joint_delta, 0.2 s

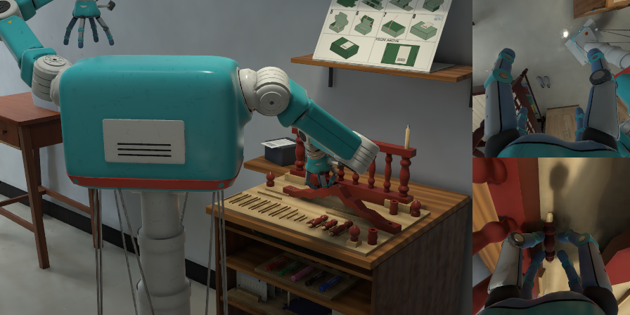R joints 20 50 -27 97 36 -81 -71, 471 -431 38, 29 -19 -94, -16 96 -25, 33, tips 0 -23 124, 22 0 123, 0 23 123, -23 0 123. L joints 104 70 -65 87 -67 115 -44, 439 312 505, 0 0 -100, 0 -100 0, 126, tips 0 73 123, 73 0 123, 0 -73 123, -73 0 123. Torso joints 499. Base. Camera -1501 -368 746, 95 11 -30, 11 -99 -1

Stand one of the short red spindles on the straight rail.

R497496493497484511504501t500500500i500500500m500500500r500500500 B500500500
